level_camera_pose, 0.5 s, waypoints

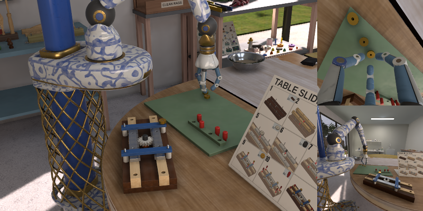R 168 607 1446, 0 100 0, 61 0 -79, 31, tips 0 -23 147, 20 11 146, -20 12 147. Base. Camera 1426, -2 42 91, 100 4 0
R542652612500600500561500421031t500500500i500500500m500500500 B500500500

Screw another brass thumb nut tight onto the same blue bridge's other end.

R542660611500600500562500421030t500501500
